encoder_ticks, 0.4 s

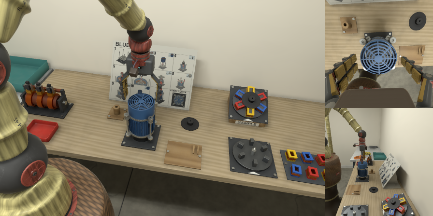R joints -3 3 33 101 0 43 -19, 524 26 1022, 0 0 -100, 37 -93 0, 116. Torso joints 264. Base. Camera -72 -399 1614, 66 36 -66, 51 -86 4
2016,2083,2420,3198,2050,2535,1835,116,264,0,0,2048

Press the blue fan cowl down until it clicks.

2016,2084,2420,3197,2049,2536,1836,84,264,0,0,2048
